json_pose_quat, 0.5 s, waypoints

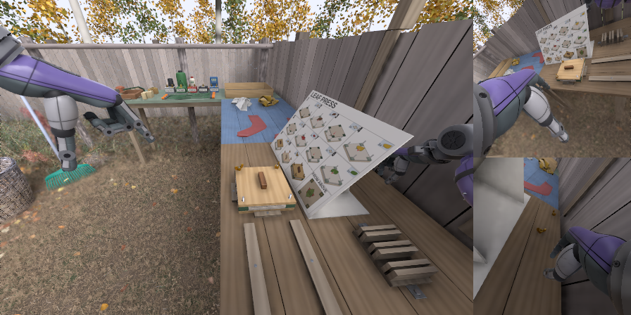R 592 -497 57, 0 0 -100, 98 -18 0, 16, tips 15 25 124, 15 68 126, 6 44 74, -10 40 66. L 424 207 270, 0 0 -100, -72 69 0, 72, tips 15 13 123, 15 -106 124, 6 -44 74, -10 -40 66. Base. Head 0 35. Camera 195 0 412, 82 0 -57, 0 -100 0
{"right": {"position": [0.592, -0.497, 0.057], "rotation": [0.000, 0.768, 0.640, 0.000], "gripper": 0.016, "thumb": [0.015, 0.025, 0.124], "index": [0.015, 0.068, 0.126], "middle": [0.006, 0.044, 0.074], "ring": [-0.010, 0.040, 0.066]}, "left": {"position": [0.424, 0.207, 0.270], "rotation": [0.001, 0.392, -0.920, 0.002], "gripper": 0.072, "thumb": [0.015, 0.013, 0.123], "index": [0.015, -0.106, 0.124], "middle": [0.006, -0.044, 0.074], "ring": [-0.010, -0.040, 0.066]}, "base": [0.000, 0.000, 0.000], "head": [-0.001, 0.611]}

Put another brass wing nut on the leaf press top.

{"right": {"thumb": [0.014, 0.025, 0.124], "index": [0.015, 0.069, 0.126], "ring": [-0.010, 0.041, 0.065]}, "left": {"middle": [0.006, -0.043, 0.075]}, "base": [0.001, -0.053, 0.081], "head": [0.000, 0.611]}
